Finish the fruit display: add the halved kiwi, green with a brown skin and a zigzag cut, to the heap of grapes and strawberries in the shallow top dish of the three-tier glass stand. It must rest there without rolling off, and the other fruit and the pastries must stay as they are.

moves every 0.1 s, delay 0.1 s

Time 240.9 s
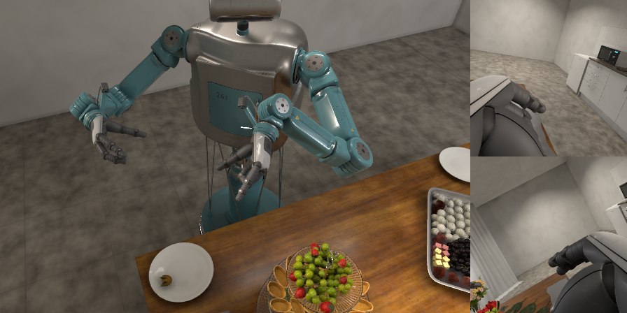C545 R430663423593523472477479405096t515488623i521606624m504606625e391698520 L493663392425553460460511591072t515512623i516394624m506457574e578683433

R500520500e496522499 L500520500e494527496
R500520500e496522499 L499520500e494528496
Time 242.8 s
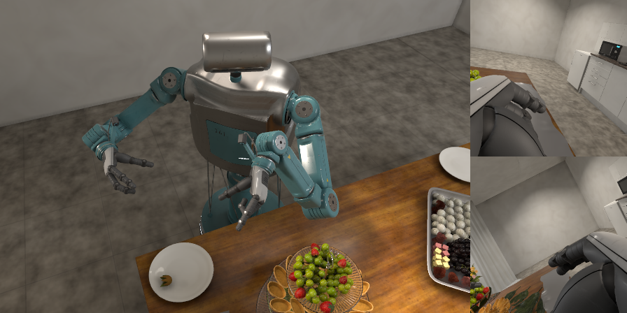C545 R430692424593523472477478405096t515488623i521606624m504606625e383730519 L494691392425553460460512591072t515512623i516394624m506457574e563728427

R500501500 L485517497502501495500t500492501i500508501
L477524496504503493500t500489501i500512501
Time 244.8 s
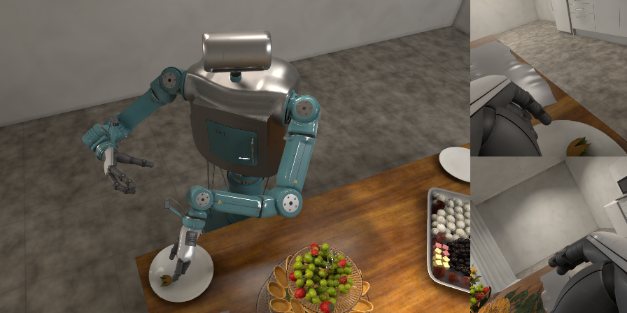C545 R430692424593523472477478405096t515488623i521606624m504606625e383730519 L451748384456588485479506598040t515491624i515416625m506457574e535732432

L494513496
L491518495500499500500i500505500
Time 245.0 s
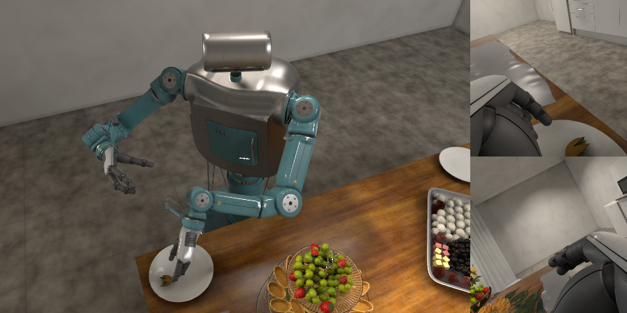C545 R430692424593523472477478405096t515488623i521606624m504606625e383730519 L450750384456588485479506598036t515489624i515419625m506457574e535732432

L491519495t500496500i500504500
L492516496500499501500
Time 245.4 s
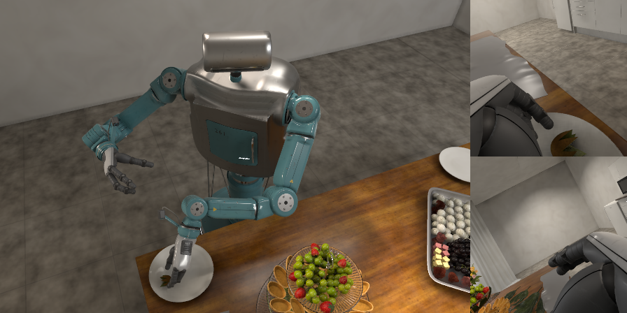C545 R430692424593523472477478405096t515488623i521606624m504606625e383730519 L447757382455588484478506597029t515484624i515423625m506457574e532733434

L497507498t500489500i500511500
L498504499500499500500t500499500i500501500
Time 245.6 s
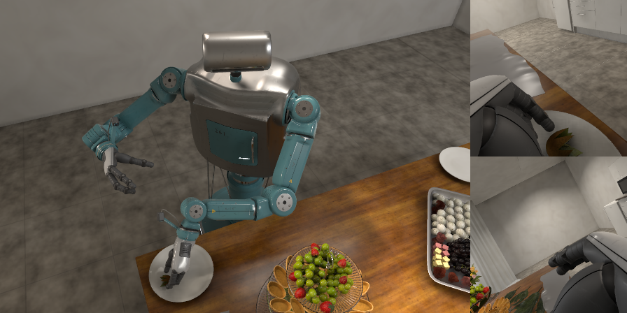C545 R430692424593523472477478405096t515488623i521606624m504606625e383730519 L446759381455588484478506597021t515478624i515429626m506457574e531733435

Lt500496499i500505499m500500499
Lt500499500i500503500m500500501
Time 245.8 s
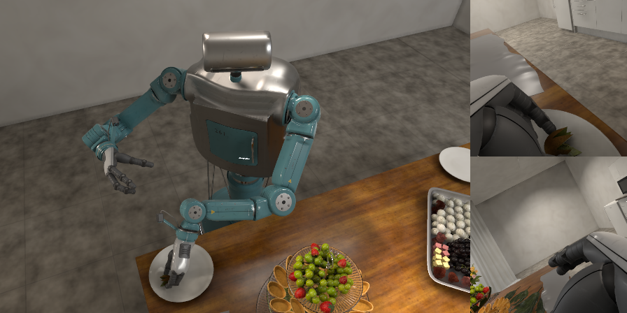C545 R430692424593523472477478405096t515488623i521606624m504606625e383730519 L446760381455588484477506597018t515476624i515431625m506457574e530733435

Lt500496500i500504500m500500501
Lt499500500i500501500
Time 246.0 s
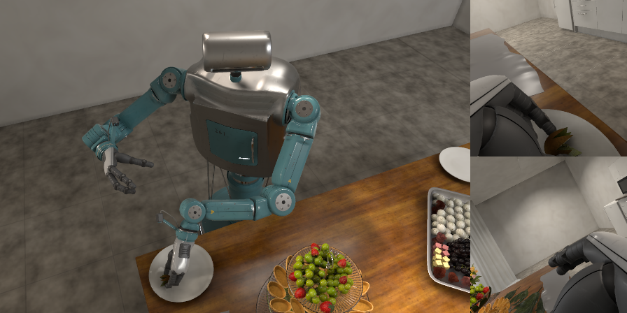C545 R430692424593523472477478405096t515488623i521606624m504606625e383730519 L446759381455588484477506597015t515475624i515433625m506457574e530733435

Lt500496499i500504499m500500498
Lt501495499i501505499m500500497
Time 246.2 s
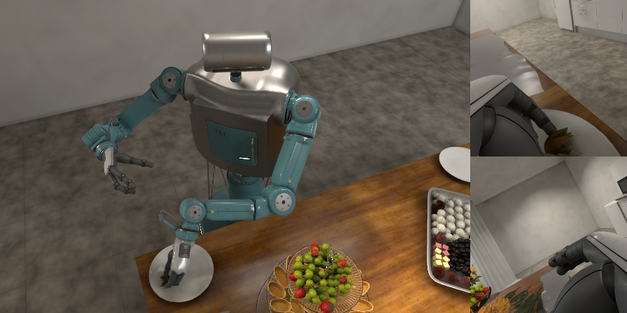C545 R430692424593523472477478405096t515488623i521606624m504606625e383730519 L446759381455588484477506597015t515475624i515433625m506457574e530733435

Lt501493499i501507499m500500497
Lm500500497
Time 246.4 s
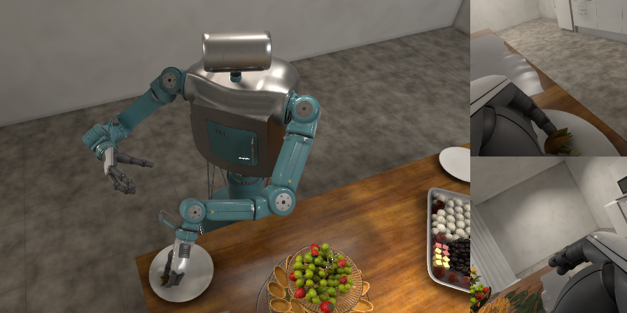C545 R430692424593523472477478405096t515488623i521606624m504606625e383730519 L446759381455588484477506597014t515474624i516434625m506457572e530733435

Lm500500497
Li500506498m500500497
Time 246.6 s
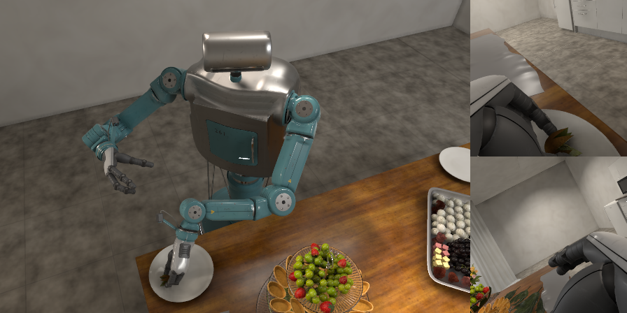C545 R430692424593523472477478405096t515488623i521606624m504606625e383730519 L446759381455588484477506597013t515474624i516435626m506457570e530733435

Lm500500497
L500499500
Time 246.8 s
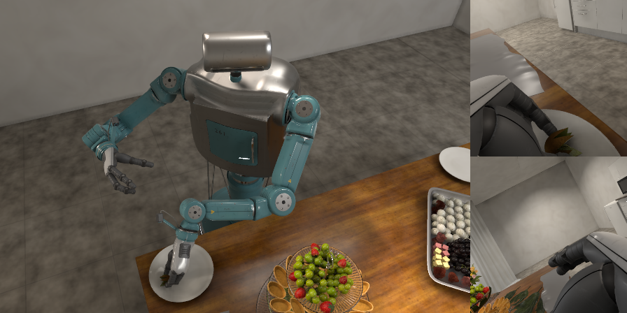C545 R430692424593523472477478405096t515488623i521606624m504606625e383730519 L446759381455588484477506597013t515474624i515435625m506456568e530733435

L500490500499498501500t501493499m500500497
L500479500499496502500e497493495
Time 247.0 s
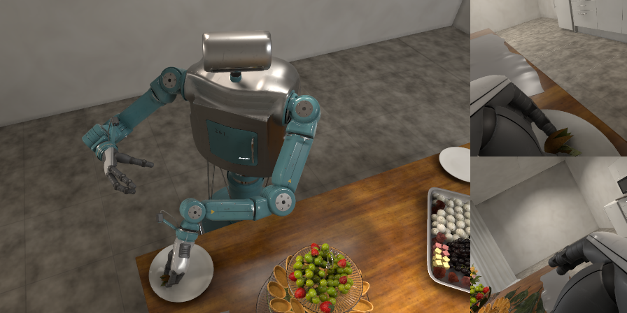C545 R430692424593523472477478405096t515488623i521606624m504606625e383730519 L446759381455588484476506597013t515474624i515435625m506456567e530733435

L501468501499494502500e496489493
L505461501499493502500
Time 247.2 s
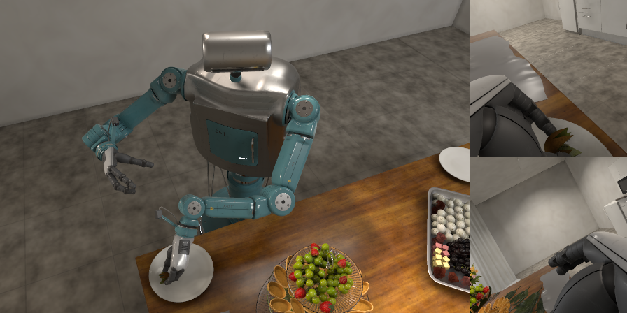C545 R430692424593522472477478405096t515488623i521606624m504606625e383730519 L446753381454587481473506596013t515473625i515435625m507456565e530732434

L516459502498491503500
L528461502498490504500
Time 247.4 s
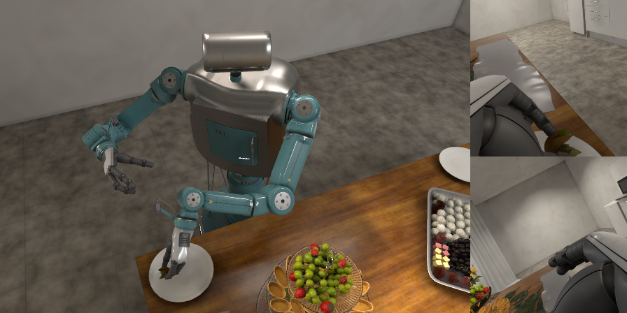C545 R430692424593522472477478405096t515488623i521606624m504606625e383730519 L447745381454586478468507594013t516473625i515435625m507456565e529730433

L538465502498490504500
L543469503498490503500
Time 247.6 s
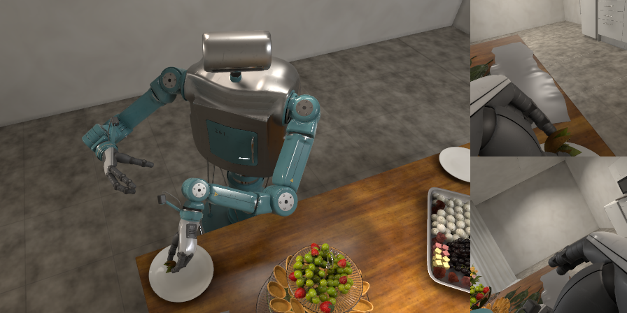C545 R430692424593522472477478405096t515488623i521606624m504606625e383730519 L454736381453584473460507591013t516473625i515435625m507456565e531729432

L544471503498490503500e523499492
L544471503498491503500e523497492
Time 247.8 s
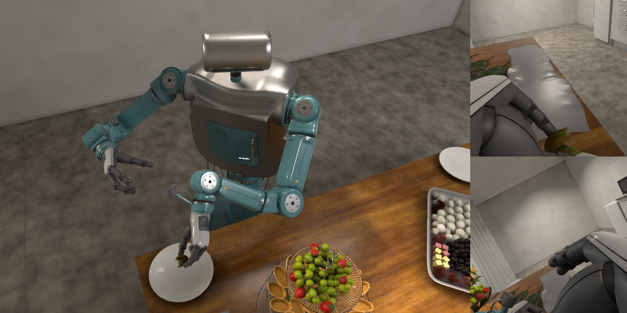C545 R430692424593522472477478405096t515488623i521606624m504606625e383730519 L463730382453582468454508588013t516473625i515435625m507456565e535730431

L542472502499491503500e520496493
L538474503499492502500t499494498m500499499e506507504
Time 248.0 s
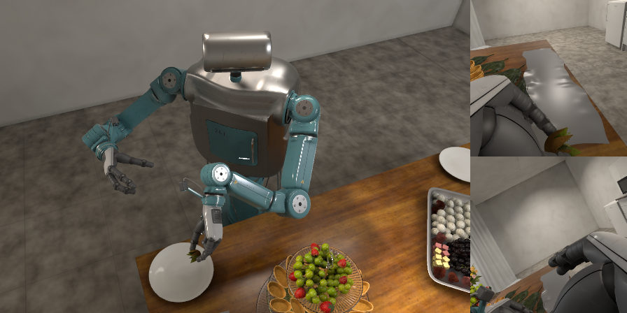C545 R430692424593522472477478405096t515488623i521606624m504606625e383730519 L472724382453580464448508585013t516473625i515435625m507456565e540729429

L536474503498493502500e474530530
L537476503498492502500e456535543
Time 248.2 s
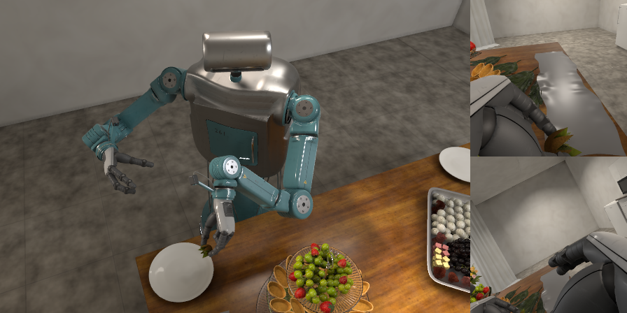C545 R430692424593523472477478405096t515488623i521606624m504606625e383730519 L480718383453579460443507582013t515473624i515435625m507456564e542730429

L540478502499490502500e457521538
L543475502498490502500e462505526
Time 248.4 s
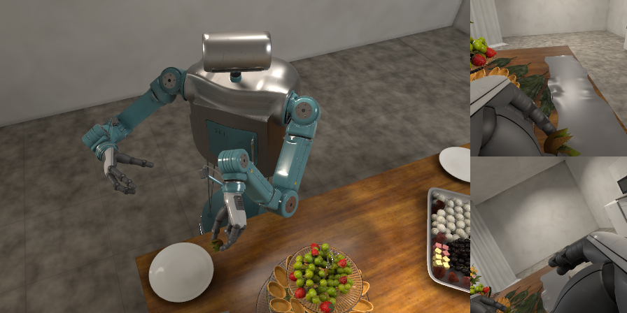C545 R430692424593522472477478405096t515488623i521606624m504606625e383730519 L488712383454578457439507579013t514473624i515435625m507456564e533738438

L544473502498490503500e466496517
L544472503498490503500e469489509
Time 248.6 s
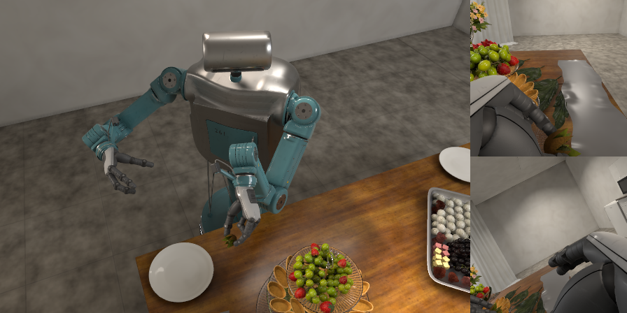C545 R430692424593523472477478405096t515488623i521606624m504606625e383730519 L497707384455576453433506574013t514473624i515435625m507456564e525739443

L544471503498490502500e473483502
L545471503498490502500e476478497
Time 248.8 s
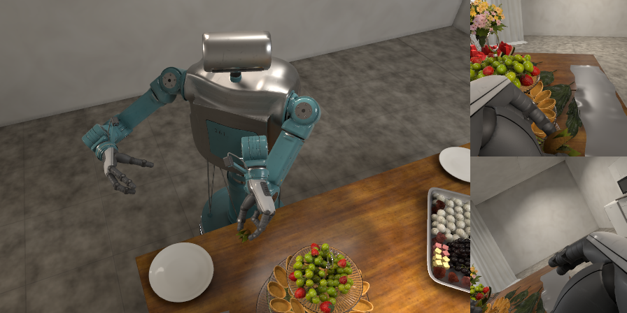C545 R430692424593522472477478405096t515488623i521606624m504606625e383730519 L506701384456574449428505569013t514473624i515435625m507456564e519737445

L544471503498490503500e480474492
L544471503498490503500e484471488
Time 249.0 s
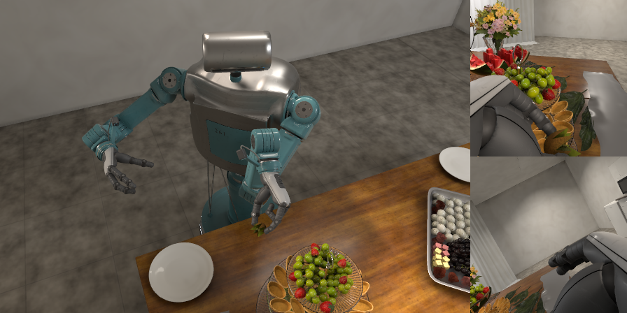C545 R430692424593522472477478405096t515488623i521606624m504606625e383730519 L516694385458572445424504564013t514473624i515435625m507456564e514732445

L544472501498489502500t502494499e490470484
L545474498498489503500e499472480
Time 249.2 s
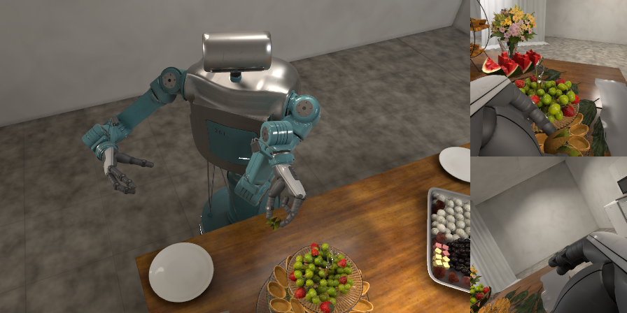C545 R430692424593522472477478405096t515488623i521606624m504606625e383730519 L525688385460570441419503559013t514473624i515435625m507456564e510726442

L543481493498488503500e510480479
L538494484498488503500e522497481
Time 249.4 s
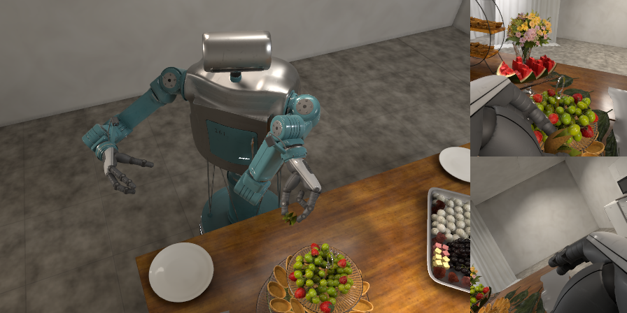C545 R430692424593522472477478405096t515488623i521606624m504606625e383730519 L535683385463568437415501552013t515473624i515435625m507456564e510720438

L531505478498489503500e529510486
L523509478498491503500e528514490
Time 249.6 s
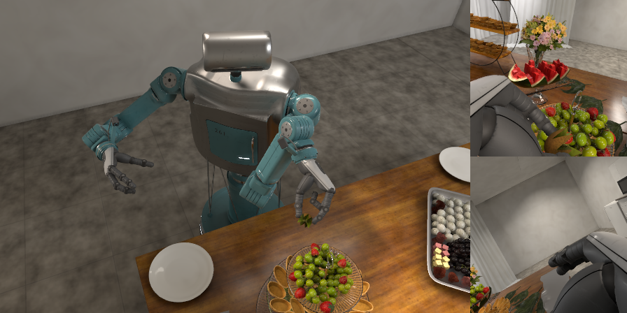C545 R430692424593522472477478405096t515488623i521606624m504606625e383730519 L542682381467567434410500544013t515473624i515435625m507456564e514718434

L515507485498494502500e521511494
L506503493e511506498
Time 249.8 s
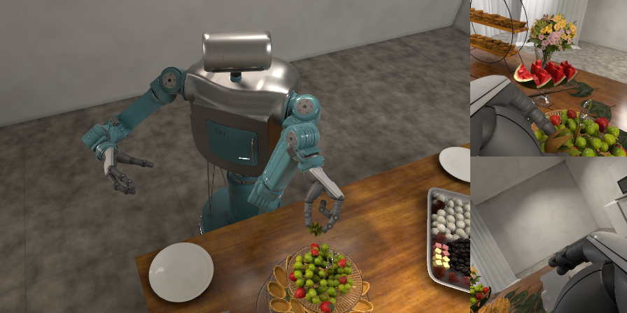C545 R430692424593523472477478405096t515488623i521606624m504606625e383730519 L547684376469565431408498539013t515473624i515435625m507456564e520721432

hold
L500500500
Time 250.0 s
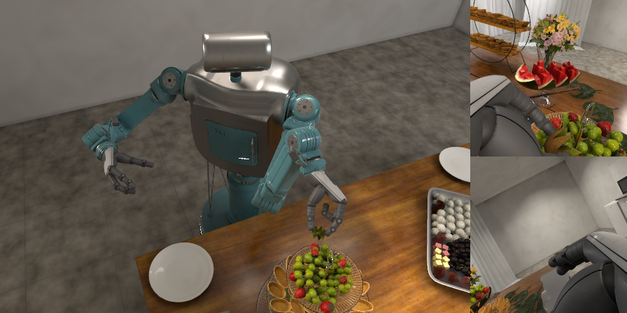C545 R430692424593523472477478405096t515488623i521606624m504606625e383730519 L548685375470565430408498538013t515473624i515435625m507456564e523723431

hold
L500501499500499501500
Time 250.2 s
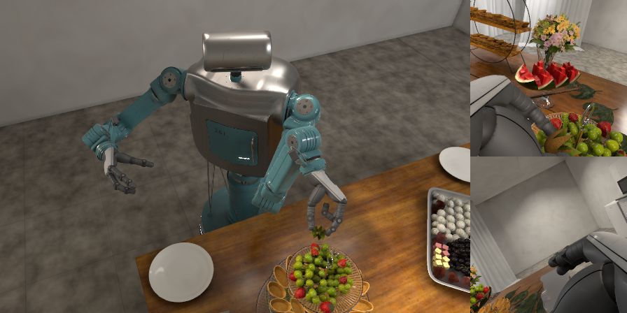C545 R430692424593523472477478405096t515488623i521606624m504606625e383730519 L548685375470565430408498538013t515473624i515435625m507456564e523723431

L501501499499496502500e503503500
L502502499498492502500e507506500
